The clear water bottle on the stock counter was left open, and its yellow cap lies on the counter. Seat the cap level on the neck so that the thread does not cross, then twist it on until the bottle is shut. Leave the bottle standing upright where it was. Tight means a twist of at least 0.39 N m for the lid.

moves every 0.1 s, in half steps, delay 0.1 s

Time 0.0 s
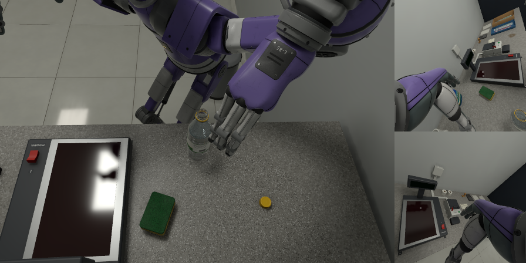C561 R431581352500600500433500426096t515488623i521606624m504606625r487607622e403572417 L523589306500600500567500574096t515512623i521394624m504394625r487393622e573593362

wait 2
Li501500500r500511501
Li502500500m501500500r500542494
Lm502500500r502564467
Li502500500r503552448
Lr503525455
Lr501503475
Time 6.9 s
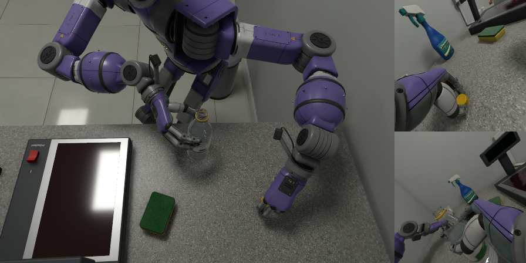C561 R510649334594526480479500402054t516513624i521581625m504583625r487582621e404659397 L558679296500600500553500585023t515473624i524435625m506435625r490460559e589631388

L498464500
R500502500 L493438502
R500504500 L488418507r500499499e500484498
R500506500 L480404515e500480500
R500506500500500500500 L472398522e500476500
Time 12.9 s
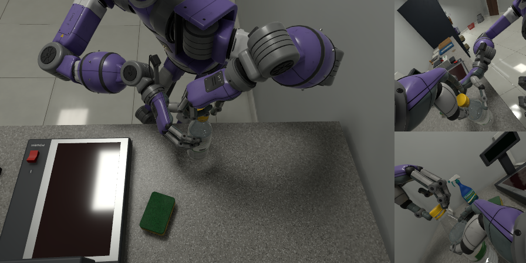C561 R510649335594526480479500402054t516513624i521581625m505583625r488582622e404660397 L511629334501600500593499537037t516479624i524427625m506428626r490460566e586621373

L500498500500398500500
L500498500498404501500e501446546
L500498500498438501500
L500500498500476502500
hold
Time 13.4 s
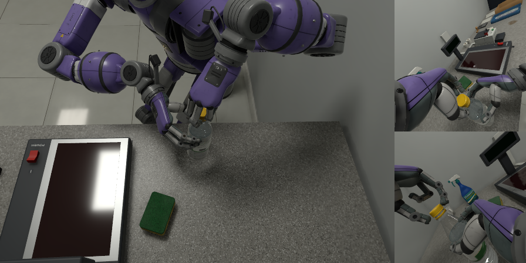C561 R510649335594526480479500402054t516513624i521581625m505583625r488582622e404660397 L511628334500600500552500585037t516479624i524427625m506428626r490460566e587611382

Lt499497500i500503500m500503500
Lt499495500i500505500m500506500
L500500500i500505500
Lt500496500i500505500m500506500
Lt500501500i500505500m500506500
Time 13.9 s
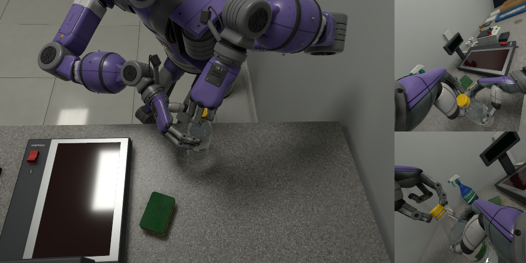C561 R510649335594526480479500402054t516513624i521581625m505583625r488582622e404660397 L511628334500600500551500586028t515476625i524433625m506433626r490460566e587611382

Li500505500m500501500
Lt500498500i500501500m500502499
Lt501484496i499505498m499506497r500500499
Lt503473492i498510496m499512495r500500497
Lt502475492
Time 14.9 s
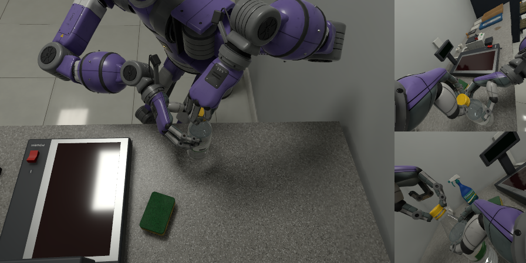C561 R510649335594526480479500402054t516513624i521581625m505583625r488582622e404660397 L511628334500600500580500560023t515474624i524435625m506435625r490459561e587620376

L498500500500602500500t503470489i497515495m500515494
L498500500500604498500t503469488i497516495m499516493r500499497
L500500500500602498500t503468488r500499498
L500500500500604500500
L500500500500604500500
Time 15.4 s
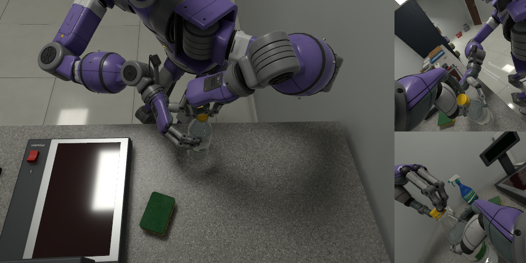C561 R510649335594526480479500402054t516513624i521581625m505583625r488582622e404660397 L511628334500600500596500472023t515473624i523435625m505436625r490458557e580623357

L500500500500596498500t502476492i499512496m501511495r500499499
L498500500500562498500t500492498i500504499m500504499r500500499
Lt500501500i500499500m500499500r500501500
L502500500498504500500t500501500i499498500r500501501
Lt500501500i499498500m500498500
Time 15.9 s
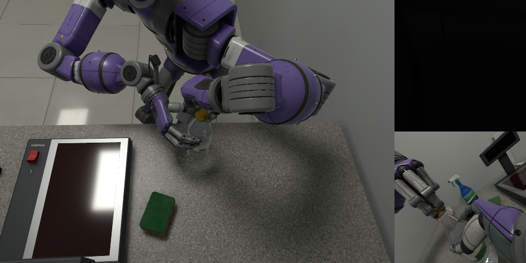C561 R510649335594526480479500402054t516513624i521581625m505583625r488582622e404660397 L511628334500600500567501426026t515476624i524434626m505435626r490458556e573623347

Lt500501500i500498500m500498500
Lt500504500i500495500m500494500r500500501
Lt499505500i500494500m500493500r500501505
Lt500503500i500496500m501495500r500501505
Lr500501506
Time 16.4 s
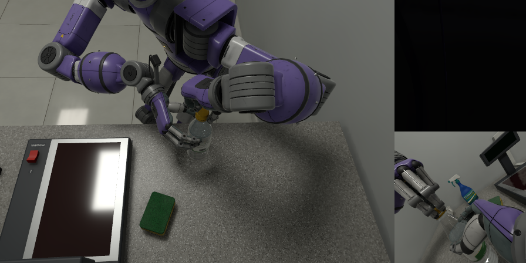C561 R510649335594526480479500402054t516513624i521581625m505583625r488582622e404660397 L511628334500600500567500426038t515480624i523427626m505427626r490459561e573623347

L500500500500492498500t500499500r500501505
L498500500500458498500e522504528
L498502500500420500500r500500502
L500502500500402502500e547508576
L500502500500396500500
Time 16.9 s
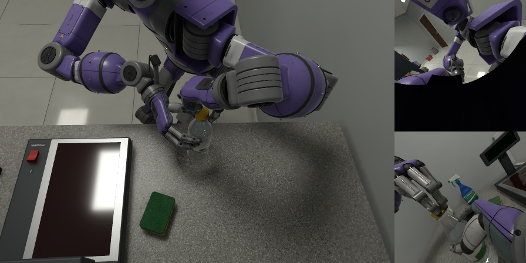C561 R510649335594526480479500402054t516513624i521581625m505583625r488582622e404660397 L511629334501600500593499464037t515479624i523427626m506427626r490460566e579623357

L500500498500396500500
L500500498500396502500
L500500498500396502500
L500502498500396502500e516472568
L500502498500396500500
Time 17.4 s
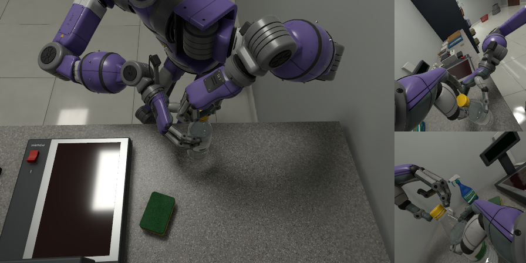C561 R510649335594526480479500402054t516513624i521581625m505583625r488582622e404660397 L511629334500600501589499545037t515479624i523427626m506427626r490460566e587619376

L502500499498402500500
L500500498498438501500
L500500500500476502500
hold
hold
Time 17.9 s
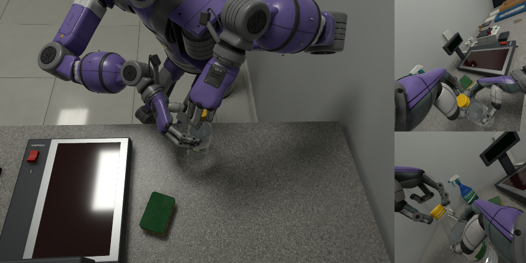C561 R510649335594526480479500402054t516513624i521581625m505583625r488582622e404660397 L511629334500600500551500586037t515479624i523427626m506427626r490460566e587611383

hold
hold
Lt500495500i501505500m500506500
hold
Lt500495500i500506500m500506500
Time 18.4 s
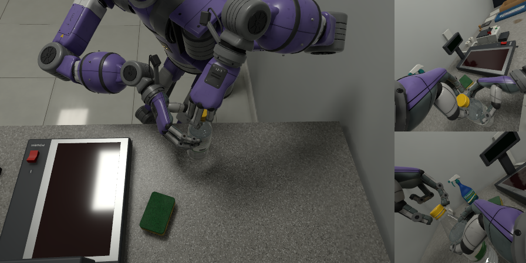C561 R510649335594526480479500402054t516513624i521581625m505583625r488582622e404660397 L511629334500600500552500586030t515477625i524431626m506431626r490460566e587611383

Lt500501500i500506500m500506500
Lt500501500i500506500m500506500
Li500506500m500501500
Lt500491498i499503499m500503498
L500500500t502478494i498507497m500508496r500500498
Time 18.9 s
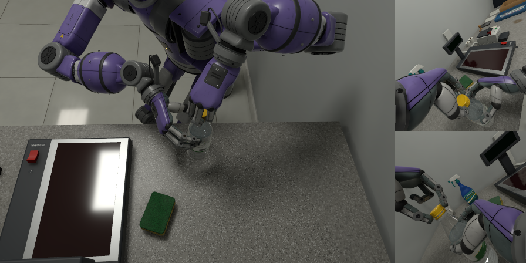C561 R510649335594526480479500402054t516513624i521581625m505583625r488582622e404660397 L511629334500600500552500586027t515478625i524436626m506436626r490460566e587611382

Lt503469490i498512495m500514494r500500497
Lt502476493i499511496m500511495
L500500500500516500500m500512495r500500497
Rt496533492m500489499r501494499 L498500500500542500500r500500497
L498500500500562500500
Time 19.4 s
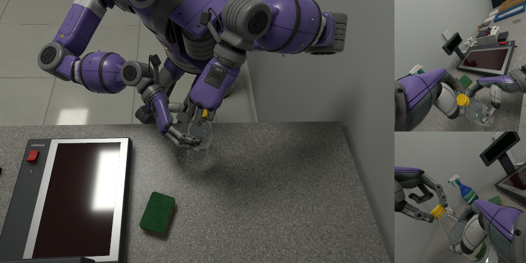C561 R510649335594526480479500402054t516513624i521581625m505583625r488582622e404660397 L511629334500600500559500581023t515475624i524437625m507436625r490460562e587614381

R500506498 L500500500500570500500r500500497
L500500500500570500500t502475492i497511496m499512495
L500500500500566500500t503472491i497513496m499513495r500499497e491528454
L500500498500562500500t503469489i497514495m499515494
L499500498500562500500i498515495
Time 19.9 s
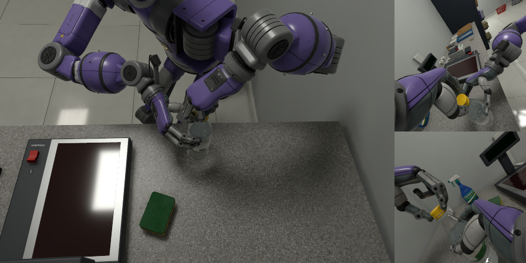C561 R510649335594526480479500402054t516513624i521580625m504583626r489581622e404660397 L511629334500600500594500533023t517474624i524436625m506437625r490459558e586622371

L499500498500560500500t500469489r500499499
L498500500500562500500t498468488i498516495
L500500500500562498500
L500500500500564498500t493468488i498517494r500499499
L498500500500564500500
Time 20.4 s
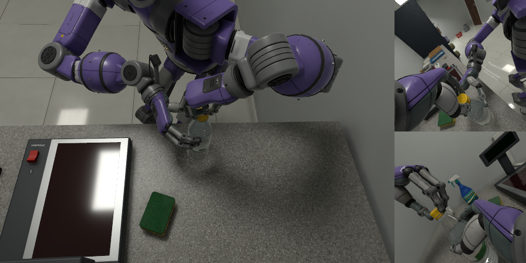C561 R510649335594526479478500402054t516513624i521580625m504583626r489581621e405660397 L510629334500600500596500473021t525474624i524435626m506439625r490458556e581623359

L498500501500562500500t489469488m500511495
L500500502500564500500t487469487m500510495
L500500502500564498500
L500500502500552498500t483469488m500508496
L500500500500528498500
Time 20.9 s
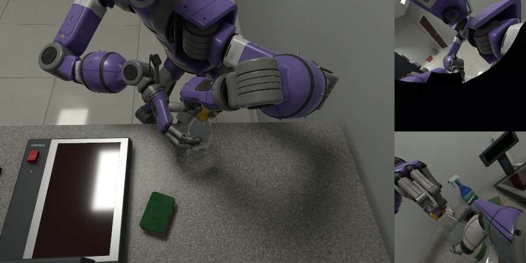C561 R510649335594526478478500403054t516512625i521579625m504582625r489580621e405660397 L510629334500600500571500429019t529472623i524435626m505442624r490457556e574623348

Lt479469487i498518493
hold
Rt496536491i499483498m501491499r500496500
Lt489484496i499510498m500503499
Lt501500500i500500501m500501500
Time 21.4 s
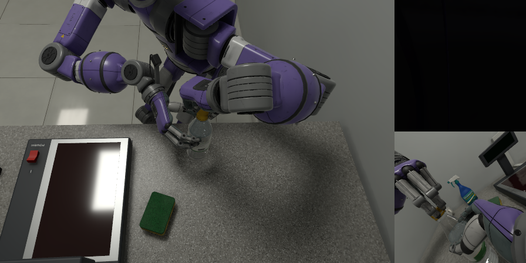C561 R510649335594526478477500403054t516512625i521579625m505582625r488580621e405660397 L510629334500600500569500427019t528472624i524435625m505442624r490457556e573623347

Lt500501500i500499500m500499500
Lt498502500i500499500m500498500
Lt497502500i500498499m500496500
Lt497503500i500498500m500496500
Lt493508500i500492499m501486500r500501504
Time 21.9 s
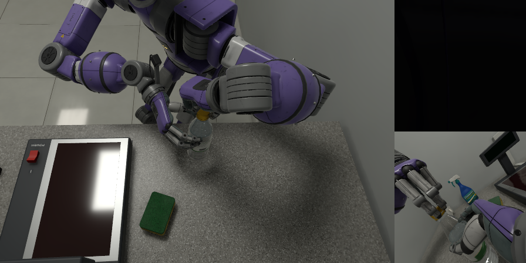C561 R510649335594526479479500402054t516512625i521579626m505583626r488581621e405660397 L510629334500600500568500427024t530475624i524432626m505440624r490457556e573623346

Lt488509501i500492500m501482501r500503506
L500500500t489505501i500494500m501485501r500503507
Lt492501500i500498500m501495501r500501506
Lt496499500r500500504
Lm500502500
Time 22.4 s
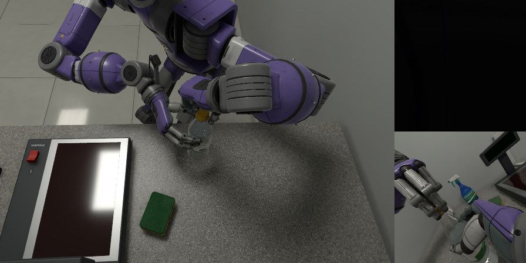C561 R510649335594526480479500402054t516513624i521580626m505583626r488581622e405660397 L510629334500600500568500426044t517482624i524424626m506423625r490460564e573623346

Lr500500502
Lm500501500r500500501
hold
L502500500500476500500e514504518
L503500503500432500500
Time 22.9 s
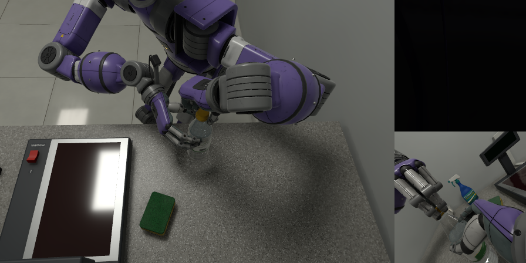C561 R510649335595526480479500402054t516513624i521580626m505583626r488581622e405660397 L510629334500600500568499427043t516482624i524424625m506425625r490460566e574623348

L503500503500396502500t499498500i500501500m500501500e551504583
L502500500500386502500t500489498i499505499m500505499r500500498
L500500498500384502500t500497500i500502500m500501500r500499500
L501500496500384500500t501489498i499506499m500505499r500500499e532490585
L500498498500410502500t500503501i500499501m500499501r500500501
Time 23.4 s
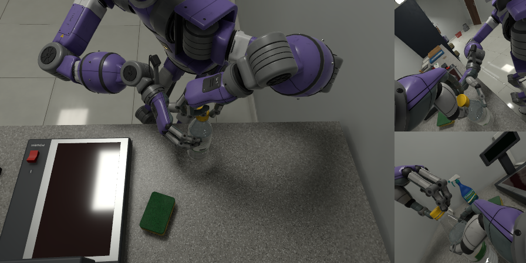C561 R510649335595526480479500402054t516513624i521580626m505583626r488581622e404660397 L511629334501600500599499510035t515477624i524427625m506427625r490459565e585622369

L499498498500452502500
L498500500t501505501
hold
Lt501500500
hold
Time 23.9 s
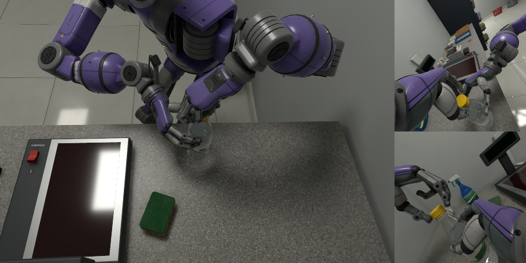C561 R510649335595526480479500402054t516513624i521580626m505583626r488581622e404660397 L510629334500600500591500541039t515480625i523427626m506427626r490460566e586621374

Lt500499500
L498500500t500494500i500507500m500505500
hold
Lt500494500i500507500m500506500
Lt500500499i500507500m500506500
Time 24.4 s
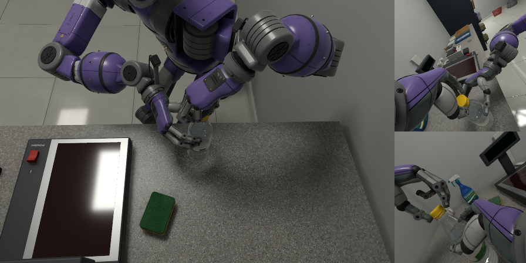C561 R510649335595526480479500402054t516513624i521580626m505583626r488581622e404660397 L510629334500600500591500540031t515478625i523433626m506431626r490460566e586621373

Li500507500m500506500
Li500507499m500506499
Lt500498500i500503499m500501499
Lt501485497i499507497m500505497r500500499
Lt502472493i498512496m499510496r500500497
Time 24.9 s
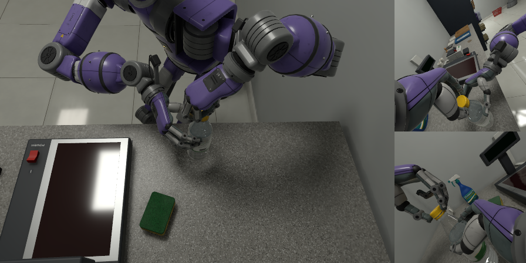C561 R510649335595526480479500402054t516513624i521580626m505583626r488581622e405660397 L510629334500600500592500540027t515479624i524438626m506437625r490460566e586621373

Lt503465488i497516494m499514494
L500498498500512500500i497516494m499514494r500500497
L500498498500534500500t503467488i497517493m500516493r500500497
L501500496500550500500
L499500496500556500500r500500497
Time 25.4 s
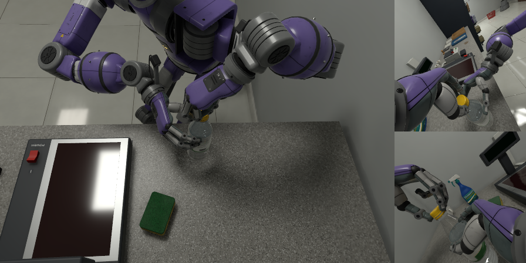C561 R510649335594526480479500402054t516513624i521580626m505583626r488581622e405660397 L510629334500600500597500526022t518476624i524439626m506438625r490460561e585622370

L499500498500556500500t497467488i497518493m499514494r500499497
Rt497534492i499482497m500489498 L498500500500558500500
L500500500500558500500t491467488m499511495r500499498
L500500500500558500500t489467488i498519493r500499498
L500500502500558500500
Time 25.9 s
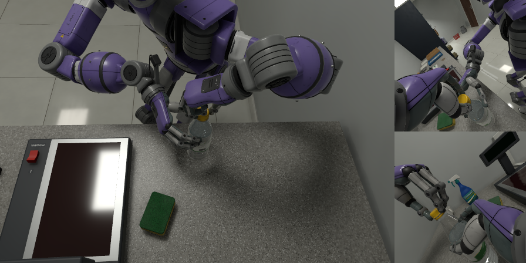C561 R510649335594526479478500402054t516512625i521580626m505583626r488581621e405660397 L510629334500600500596500471020t527474624i523437626m506442624r490458557e581623359

L500500502500558500500t484468487i498521492m500508496r500499499
L500498500500546500500t482469487
L499498498500524498500t480470488i497519493m501510496
hold
Rt495535491m500490498
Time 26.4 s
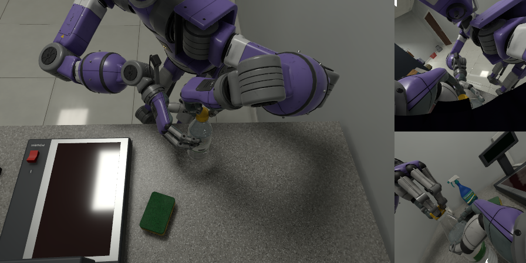C561 R510649334594526478477500403054t517512625i521580626m505582625r488580621e405660397 L510629334500600500583500445018t529473624i525439626m506441624r490457556e577623352

L500500500t479470487i496518493
Lt490484496i498509497m500505498
L500500500500504500500t500499500i499500500m499500500
Lt500501500i500499500m500499500
Lt498501500i500498500m500497500
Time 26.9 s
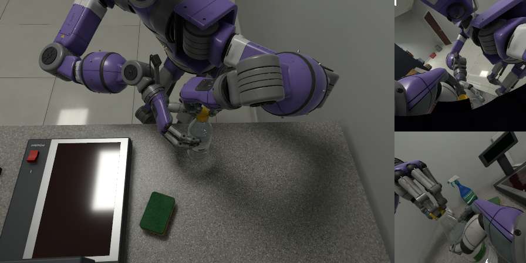C561 R510649334594526478478500403054t516512625i521580626m504583625r488580621e405660397 L510629334500600500583500445020t532474624i525437626m505441624r490457556e577623352

Lt497502500i500498500m501497500
Lt497503500i500497500m500497500
Lt492508500i500490499m500488500r500501504
Lt487512500i499489499m500486500r500501505
Lt485510500r500501505
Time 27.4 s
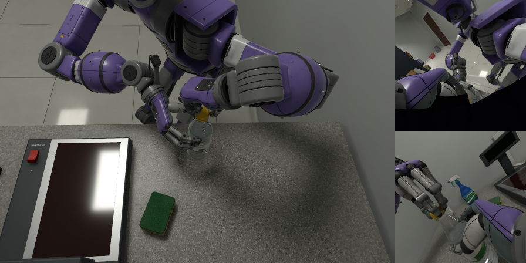C561 R510649335594526479479500402054t516512625i521580626m504583625r488581621e405660397 L510629334500600500583500444033t527480624i525431626m506433625r490458558e576623351

Rt494535491 Lt491502501m501495501r500501505
Lt496497501r500501505
Lt500495500
Lt500497500
hold
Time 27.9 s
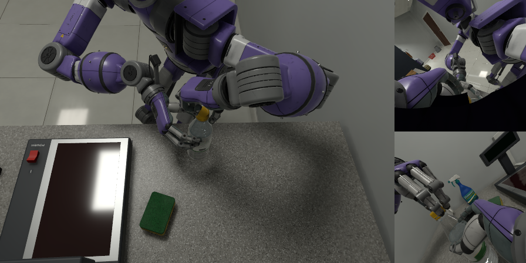C561 R510649335594526480479500402054t516512625i521580626m504583625r488581621e405660397 L510629334500600500583500444043t515483624i524424625m507424625r490460565e576623351

hold
R500504498t497518498i500491499m500495500r500498500 L500492500500496500500t500506500i499494500m500494500
R499500498t501500500i500499500m500499500r500499500 L502484499500492500500t500511500i499489500m500488500
Rt500499500i500501500m500501500r500501500 L504474499500486500500t500513500i500487500m500487500
R500500500t500499500i500502500m500502500r500502500 L505470497500482500500
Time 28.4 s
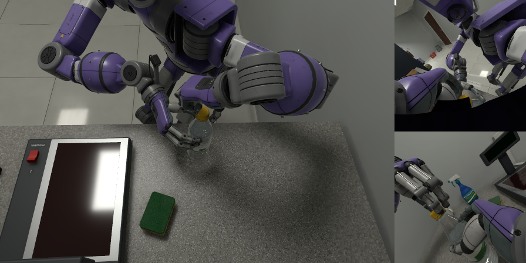C561 R510649334594526480479500402058t517509625i522581626m504583626r488581622e404659397 L510626334500600500586500448062t515491625i524415625m507414626r490459566e576623351

Rt499500500i500502500m500502500r500503500 L509466498500480500500i500496500e494504490
Rt499499500i500503500m500503500r500503500 L511468497500480500500
Rt499493500i499508500m500508500r500508500 L518470494500480500500
Rt499487499i499513500m500513500r500513500 L520474493500480500500
Rt499484499i500516500m500516500r500516500 L525476492500480500500
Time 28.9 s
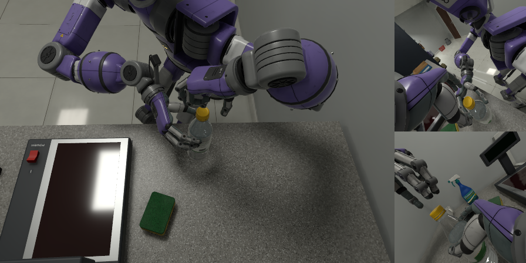C561 R510649334594526480479500402073t516503625i521590626m504592626r488590622e404659397 L514618333500600500594500465070t515496624i524410625m507411625r490459566e575623350

R498500500i500510500m500513499 L527478490500480500500
R489498503i500507500m500506500r500507500 L529482491500480500500
R476494506m500501500 L529486491500482500500
R461488508m500498500e458476512 L527490492500484498500
R450486510e448468518 L525494492500486498500
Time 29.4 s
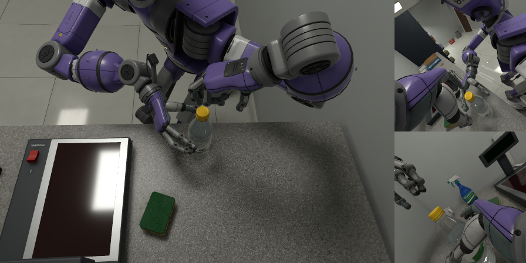C561 R507648335594526479479500402096t515491624i521602626m504604626r488603622e400657399 L521614331499600500598501480070t515496624i524410625m507411625r490459566e577623352

R446484511 L518496494500488500500
R446484511 L514496495500492500500
R456488511 L507498498
R467492508
R483496504
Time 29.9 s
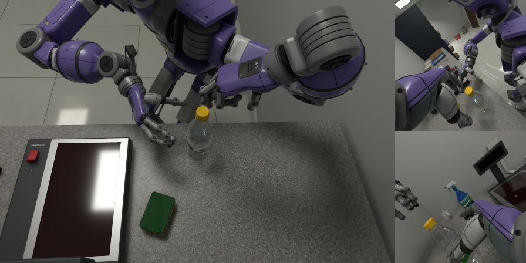C561 R493644338594526479479500402096t515491624i521601626m504602625r488603622e389652405 L524613329500600500599500487070t515496624i524410625m507411625r490459566e578623354

hold
hold
hold
hold
hold
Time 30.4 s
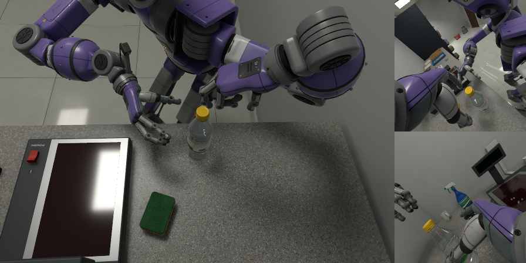C561 R492644338594526480479500402096t515491624i521601626m504602625r488603622e388652405 L524613329500600500599500487070t515496624i524410625m507411625r490459566e578623353

hold
hold
hold
hold
hold
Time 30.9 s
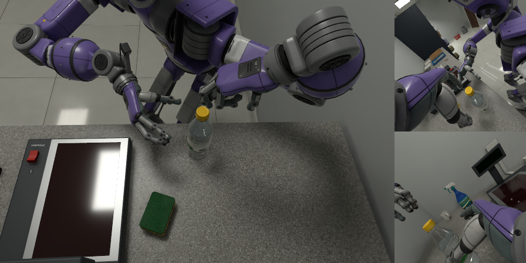C561 R493644338594526480479500402096t515491624i521601626m504602625r488603622e388652405 L524613329500600500599500487070t515496624i524410625m507411625r490459566e578623353

done
